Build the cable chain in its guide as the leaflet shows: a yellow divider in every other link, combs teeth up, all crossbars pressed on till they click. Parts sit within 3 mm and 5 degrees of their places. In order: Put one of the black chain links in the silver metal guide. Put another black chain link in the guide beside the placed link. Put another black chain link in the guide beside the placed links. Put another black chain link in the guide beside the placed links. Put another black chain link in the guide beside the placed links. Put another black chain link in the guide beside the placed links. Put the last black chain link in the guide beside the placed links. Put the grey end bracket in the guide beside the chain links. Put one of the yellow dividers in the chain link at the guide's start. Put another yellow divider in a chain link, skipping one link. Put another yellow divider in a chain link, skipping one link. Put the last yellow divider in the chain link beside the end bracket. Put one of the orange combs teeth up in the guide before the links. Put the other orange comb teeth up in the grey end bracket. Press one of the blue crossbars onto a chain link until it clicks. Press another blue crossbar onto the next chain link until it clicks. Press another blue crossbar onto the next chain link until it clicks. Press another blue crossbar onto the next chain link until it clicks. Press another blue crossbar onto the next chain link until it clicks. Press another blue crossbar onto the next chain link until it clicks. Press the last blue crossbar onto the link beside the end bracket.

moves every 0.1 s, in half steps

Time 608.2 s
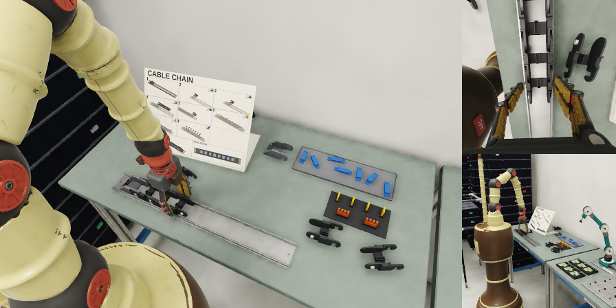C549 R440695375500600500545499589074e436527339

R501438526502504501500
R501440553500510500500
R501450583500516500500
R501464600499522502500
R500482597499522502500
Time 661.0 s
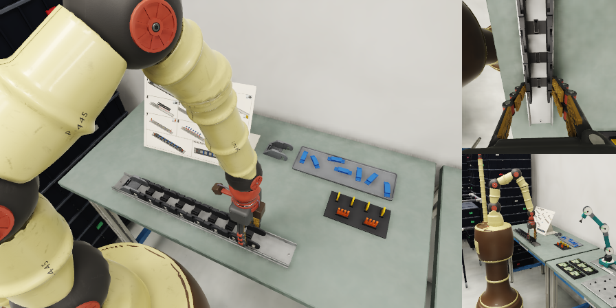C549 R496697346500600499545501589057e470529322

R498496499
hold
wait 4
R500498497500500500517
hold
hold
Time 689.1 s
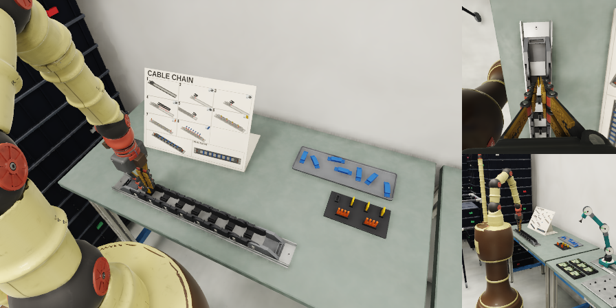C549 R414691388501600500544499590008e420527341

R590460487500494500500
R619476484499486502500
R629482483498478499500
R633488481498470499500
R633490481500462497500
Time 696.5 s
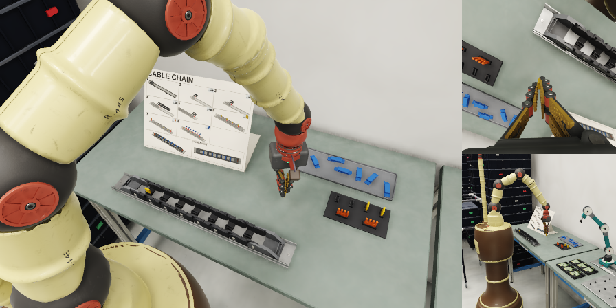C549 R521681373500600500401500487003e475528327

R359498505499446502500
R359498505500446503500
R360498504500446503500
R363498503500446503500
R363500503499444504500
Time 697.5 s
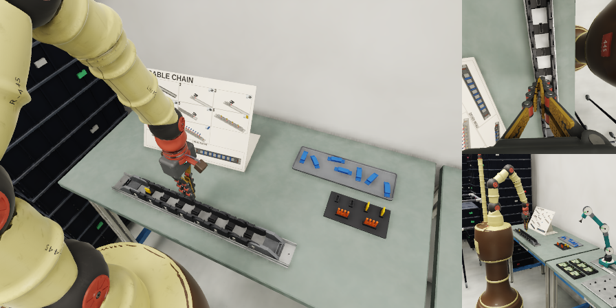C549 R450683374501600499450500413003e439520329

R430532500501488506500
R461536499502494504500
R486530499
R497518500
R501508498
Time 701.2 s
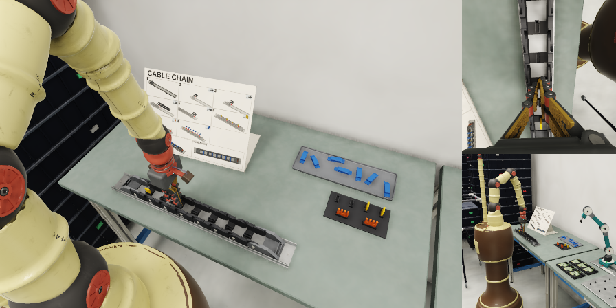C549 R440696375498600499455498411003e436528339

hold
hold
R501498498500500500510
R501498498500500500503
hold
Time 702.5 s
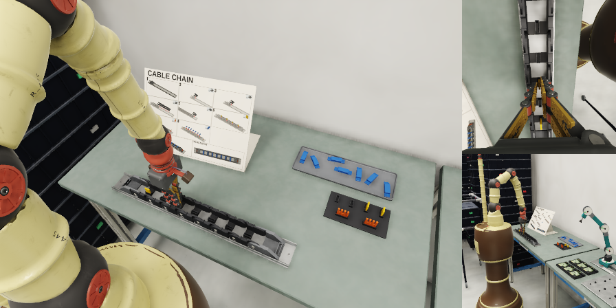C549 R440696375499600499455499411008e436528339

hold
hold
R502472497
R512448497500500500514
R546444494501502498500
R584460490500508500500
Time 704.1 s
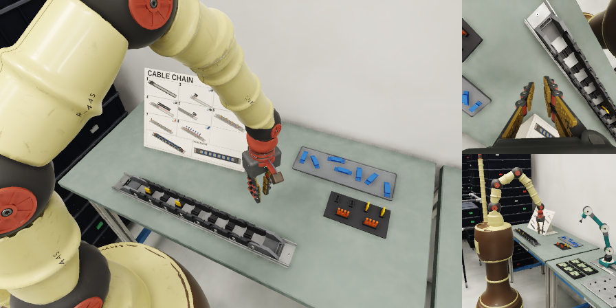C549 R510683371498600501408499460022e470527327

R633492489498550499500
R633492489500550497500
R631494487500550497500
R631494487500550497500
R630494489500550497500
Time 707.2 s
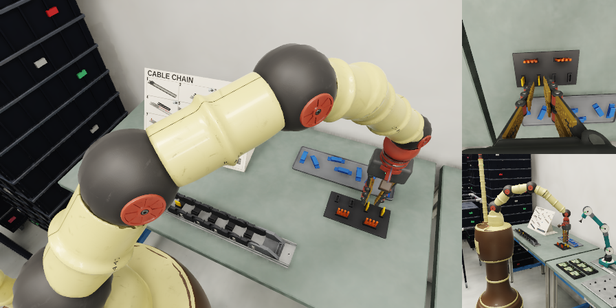C549 R588690366499600501411499545022e513558326

R497520498
R497524498
R497518500
R497510500
R496504499
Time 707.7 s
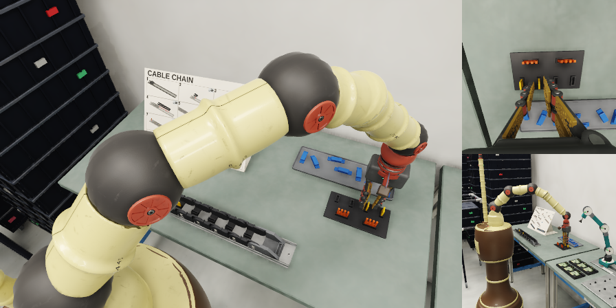C549 R588696366499600501410498543022e514562326

hold
hold
R498496499500498500478
hold
hold
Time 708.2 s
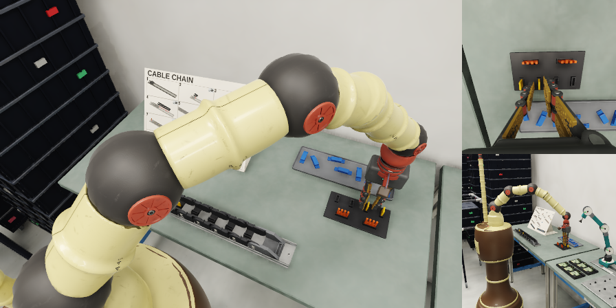C549 R588696366499600501409498542022e514562327

hold
hold
hold
hold
hold
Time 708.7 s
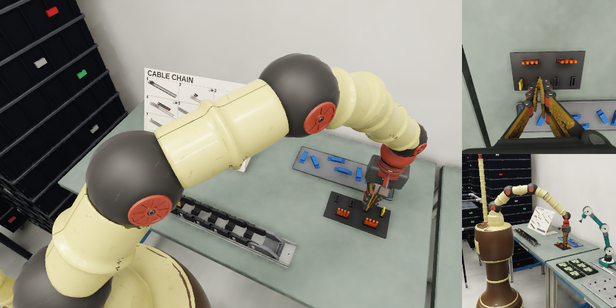C549 R588696366499600501409498542004e514562327

hold
hold
hold
hold
R496468499
R488442499
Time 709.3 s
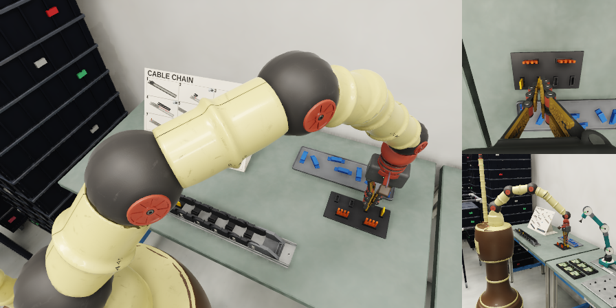C549 R588693366499600501409499542003e514561326

R460430497498496499500
R421442496500490500500
R389456495500478500500
R372472495499466502500
R365486495499452502500
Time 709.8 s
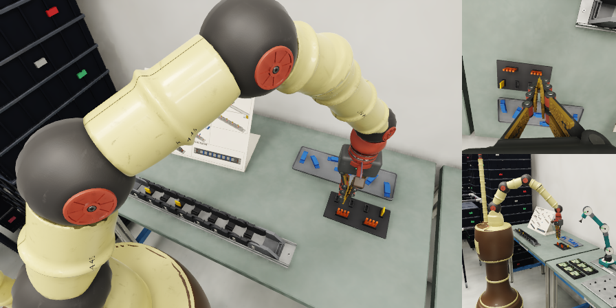C549 R564682365500600501403500525003e499542324

R366492496499444502500
R365494495499440502500
R365496495498440503500
R363498493500440503500
R365498495500440503500
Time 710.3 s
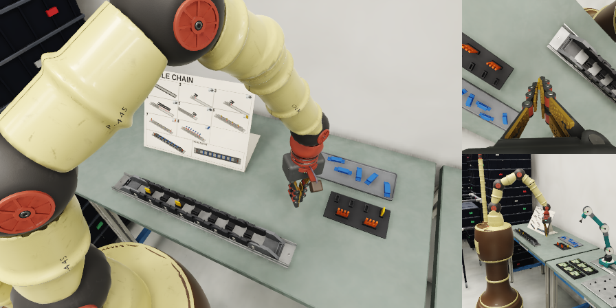C549 R529681363500600501404500472003e480529323

R365498495500440503500
R365498495499440502500
R365500495499442502500
R365500495500442503500
R365504495500442503500
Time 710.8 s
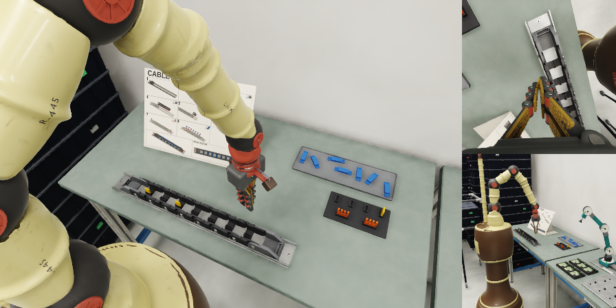C549 R494681362500600500432500427003e462522321

R368508494500446503500
R381516496499458504500
R401522496499472504500
R434532496502484504500
R462536497
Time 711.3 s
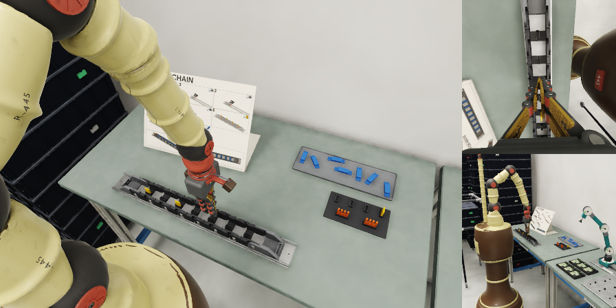C549 R469687360500600499455499411003e450521324

R485530497500498503500
R497518500
R501508498
hold
hold
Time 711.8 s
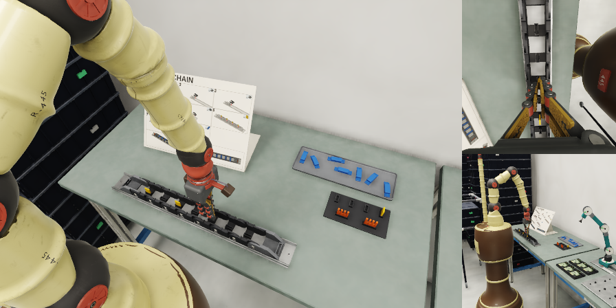C549 R468691360499600499456499410003e452524327

hold
hold
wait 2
R504498498
hold
R502498497
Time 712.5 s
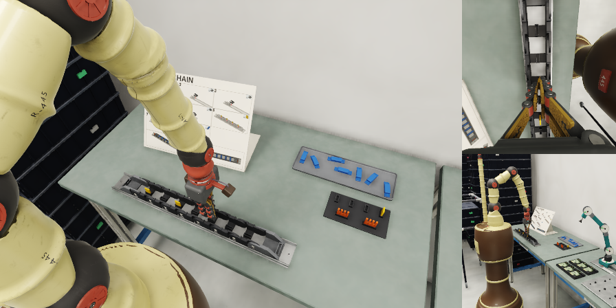C549 R468692360499600499455499410003e452524328

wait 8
R498500499
R497502500502500501500
R500504500
R501504498
R501506498
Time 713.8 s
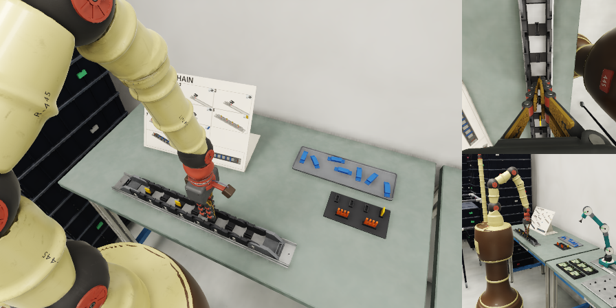C549 R468693361498600500455499410003e452525328

R500508497
R500508497
R500508497
R501510498
R500510497
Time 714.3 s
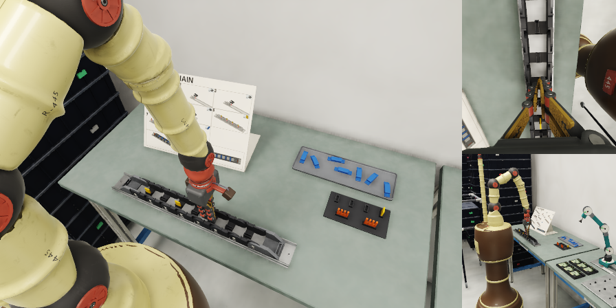C549 R468696361498600500455499410003e453527331

R501498498
hold
hold
hold
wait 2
R500498497500500500510
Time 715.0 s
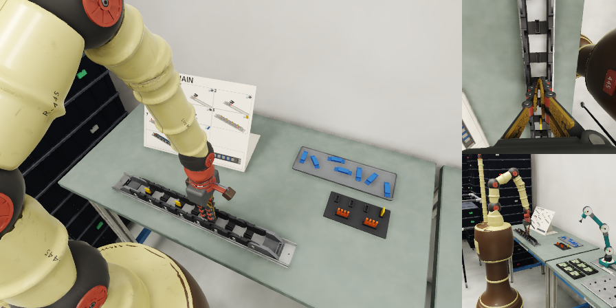C549 R468696361498600500455499410003e453527331

R501498496500500500503
hold
hold
hold
R500498497
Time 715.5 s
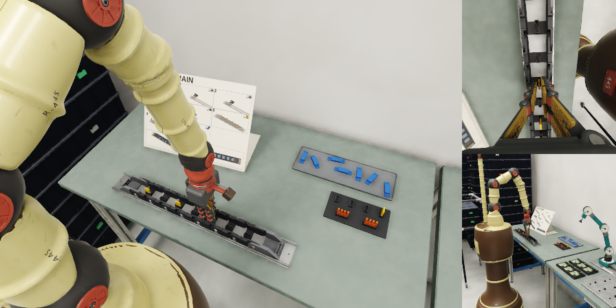C549 R468696361498600500455499410008e453527330

hold
hold
hold
R504470498
R515446496500502500514
R554444498500506500500
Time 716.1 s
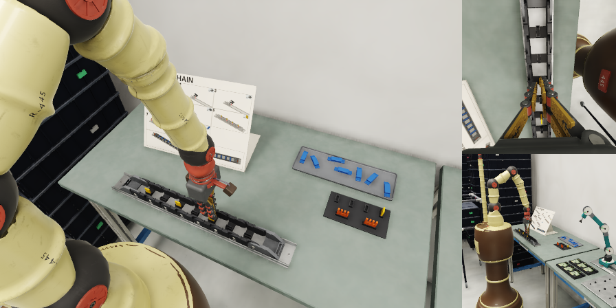C549 R470689361499600500455499411008e452524327

R595460496500510500500
R626474498500524500500
R638482498500538500500
R644486497498548499500
R642488496498556499500
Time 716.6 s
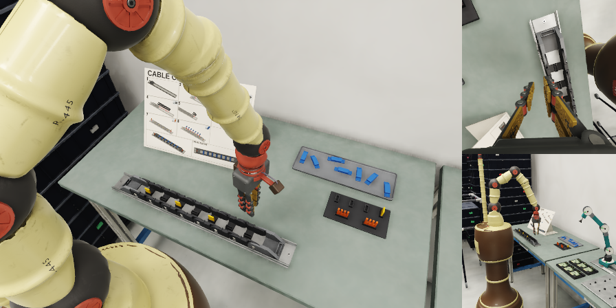C549 R503684361497600501431498428022e466524322

R642490496498560496500
R642492496498560496500
R642492496500560497500
R642492496500560497500
R642492496500560497500
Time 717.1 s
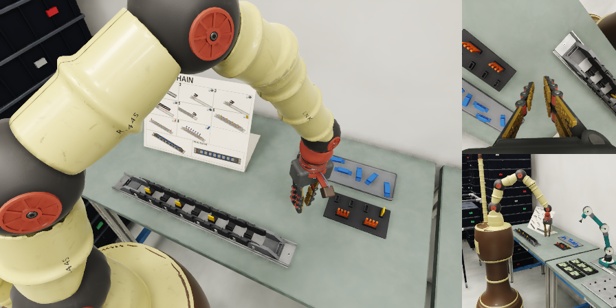C549 R540683361498600501403498474022e484531322

R641490497500560497500
R641492497500560497500
R640492499500558497500
R638496498500556497500
R637500497500554497500
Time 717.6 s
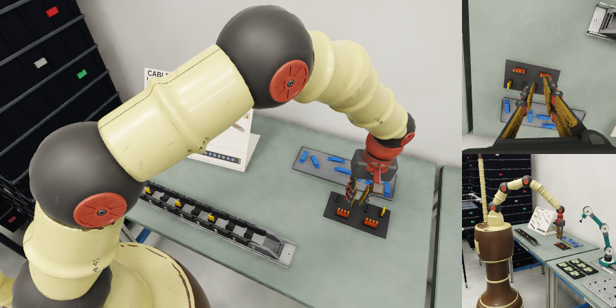C549 R577682361498600501403498525022e503545322

R624508497500542497500
R604514497500528497500
R571526498500514497500
R543530499501506496500
R517526500501502496500
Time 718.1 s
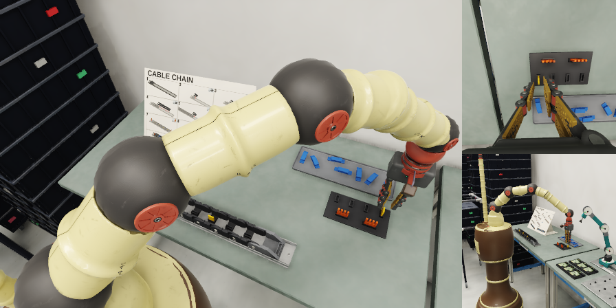C549 R598689361498600501410498543022e517562323

R503516500
hold
hold
R498496499
hold
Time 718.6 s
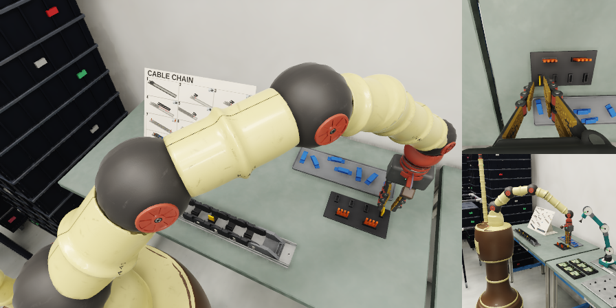C549 R598690361499600501410499543022e518563323

hold
hold
R496496499
R493494500
hold
hold
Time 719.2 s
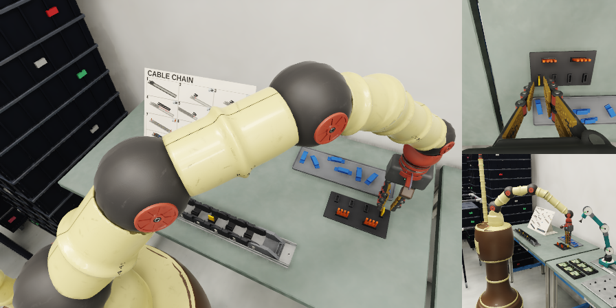C549 R598690361499600501410499543022e517563323

hold
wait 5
R496508499
R496520499500502500500
R494524498
R498518499
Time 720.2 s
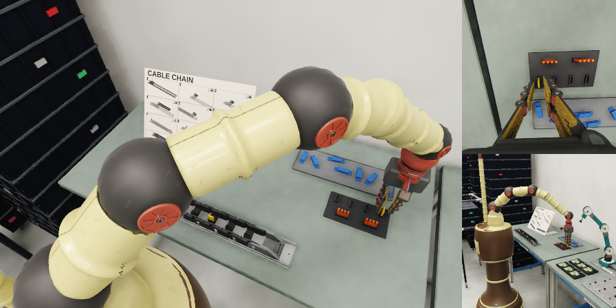C549 R597694361499600501410499544022e518565323

R497510498
R497504498
R496498499
R497498500500500500478
hold
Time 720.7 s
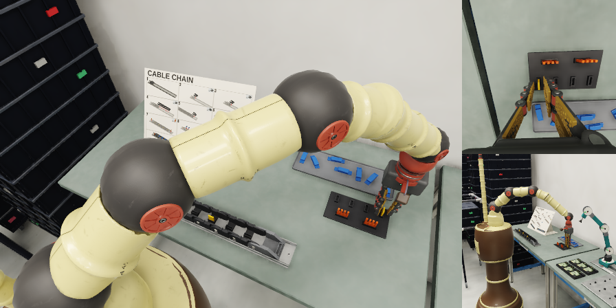C549 R597696361499600501410499544022e519566324

hold
R497494498
hold
hold
hold
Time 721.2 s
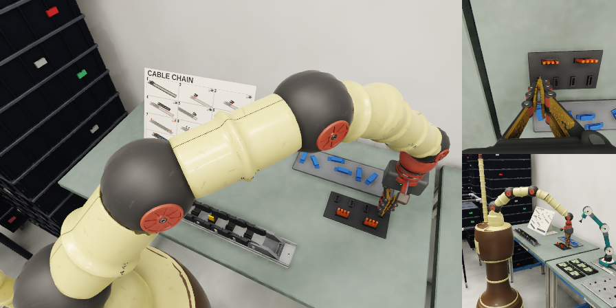C549 R597696361499600501410499544004e519566324

hold
hold
hold
R496470499
R491444498
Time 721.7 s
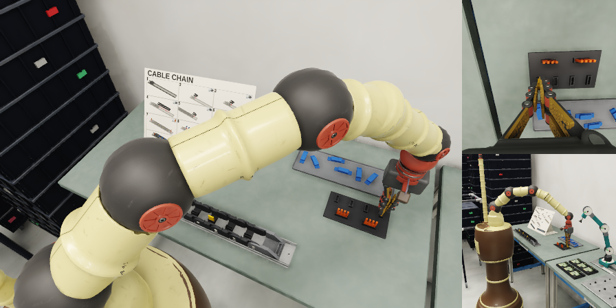C549 R597693361499600501410499544003e518565323

R461430496500494500500
R424440489500488500500
R392456485500472500500
R376470483499456502500
R370484484498442503500
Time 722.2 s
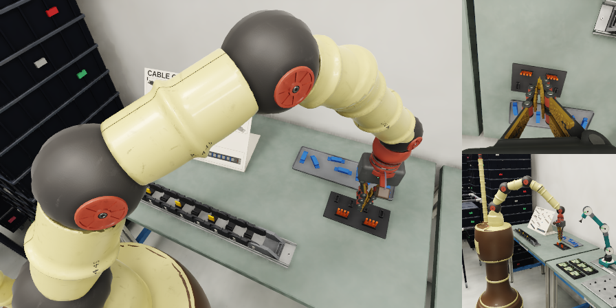C549 R574682358500600501402500521003e504545320

R372490485499436502500
R370496484499432502500
R369496483499432502500
R369496483500432503500
R370496484500434503500
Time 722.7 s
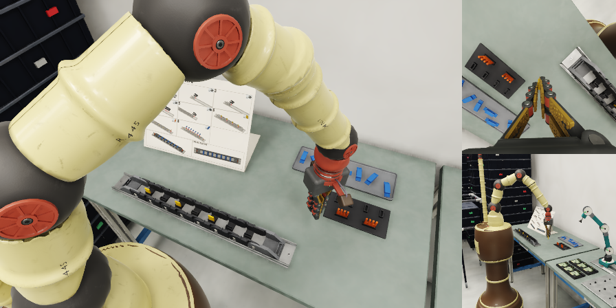C549 R541681353500600501408500461003e486531317

R370498484499434502500
R371500482499432502500
R370504484500434503500
R373508483500438503500
R385514484500450503500
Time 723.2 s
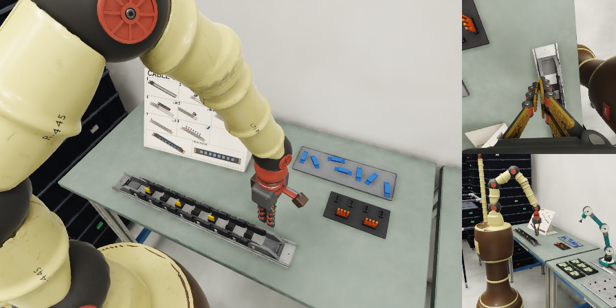C549 R508683348500600500444500417003e469523315

R401522486500466503500
R434530491500482503500
R464536495500492503500
R487530498
R497518498
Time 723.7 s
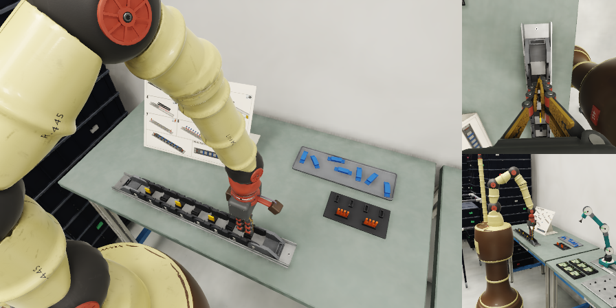C549 R496691347498600500455499411003e466525318

R501506498
hold
hold
hold
hold
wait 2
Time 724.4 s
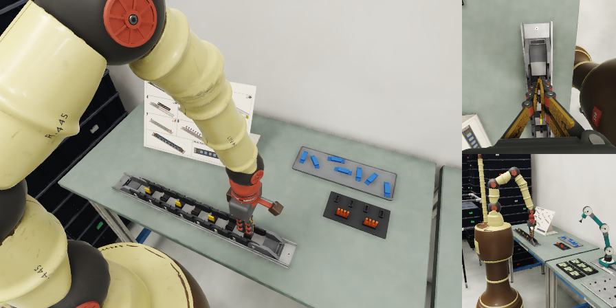C549 R496691347498600500455499411003e467526319

R500498497
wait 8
R501498498500498500500
R498502499
R498506499
R498508499
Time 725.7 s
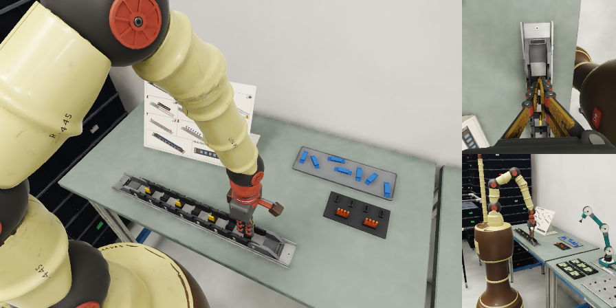C549 R496693347498600500456499410003e468526319

R500508500
R500508497501500498500
R500508497
R498510499
R500510500
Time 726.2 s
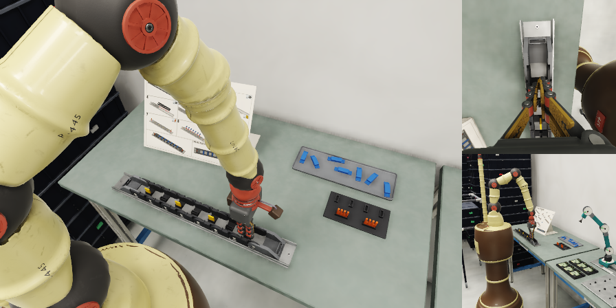C549 R496696347499600500456499410003e469528321

R498510499
R498498499
hold
hold
R500498497
